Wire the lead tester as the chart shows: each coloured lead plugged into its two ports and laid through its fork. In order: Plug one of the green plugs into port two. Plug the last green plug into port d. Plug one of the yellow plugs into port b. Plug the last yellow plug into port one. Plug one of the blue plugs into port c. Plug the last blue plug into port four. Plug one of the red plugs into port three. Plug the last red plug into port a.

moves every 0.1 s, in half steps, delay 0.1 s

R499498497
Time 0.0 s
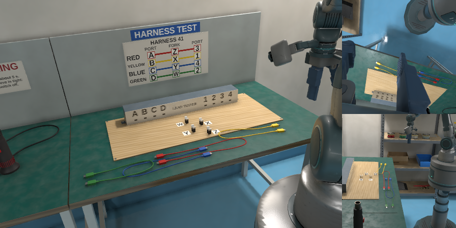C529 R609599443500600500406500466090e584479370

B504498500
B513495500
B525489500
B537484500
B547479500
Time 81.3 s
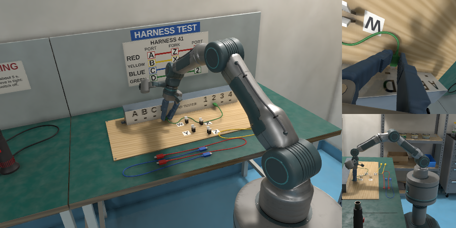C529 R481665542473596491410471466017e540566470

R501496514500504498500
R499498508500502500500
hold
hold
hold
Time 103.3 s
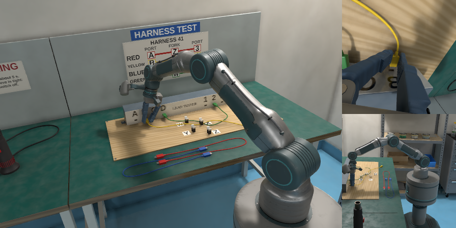C529 R456665537473596492408472472017e528574469

R499498508
R499496508
hold
R500498504
R500498504502500502500
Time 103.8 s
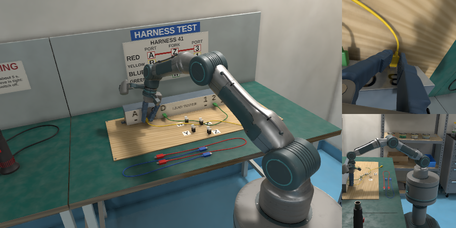C529 R456665539474596491408472472017e527577470

hold
hold
R499498510
R496498517
R496498517
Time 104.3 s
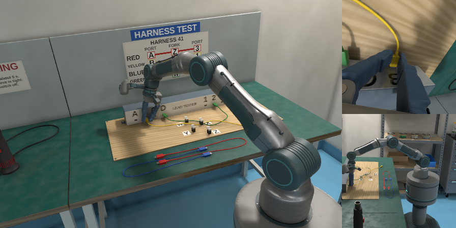C529 R456665539474596491408472472017e527577471

hold
hold
R502498500
R502498496
hold
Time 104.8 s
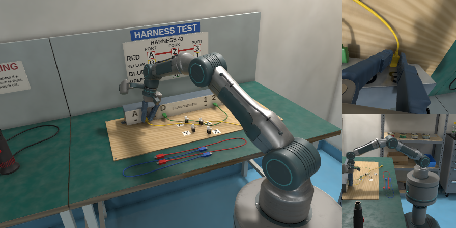C529 R455665540473596492408472472016e526578471

hold
R503496496500500500510
R503496496500500500505
hold
hold
hold
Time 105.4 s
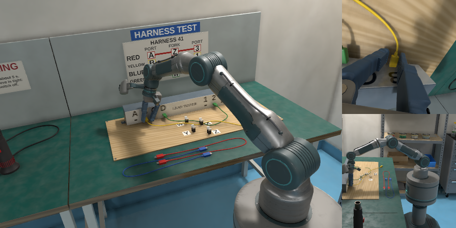C529 R455665540473596492408472472026e527577471

hold
R502498500
hold
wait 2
R505474491
R512452482500502500518
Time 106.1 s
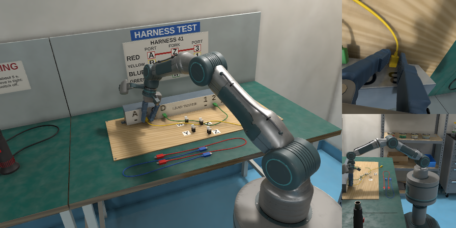C529 R455665540473596492408472472022e527577471

R541442471500516500500
R574454464500532500500
R606470469500548500500
R624486476500558500500
R631498482499562498500
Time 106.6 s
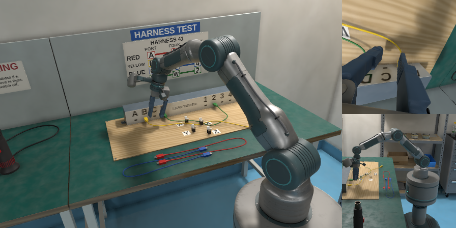C529 R469655533472596498404472491040e537559461

R633498480499562498500
R635496481499562498500
R636496481499564498500
R636498483500564497500
R633498483500564497500
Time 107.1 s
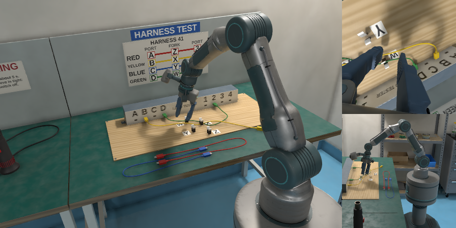C529 R503654528474596513415471544040e555543447

R635496483499564497500
R636496482499564497500
R639498484499564497500
R639498483499564496500
R639498482498564496500
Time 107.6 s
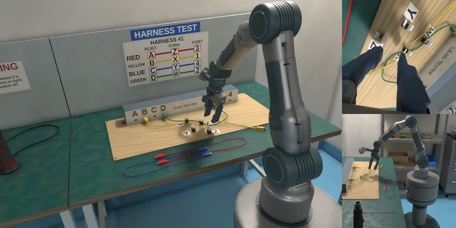C529 R537654524485596524453471583040e569535435

R638496483498564496500
R639496484498564496500
R638498483499562496500
R627506481499556496500
R609512484500550496500
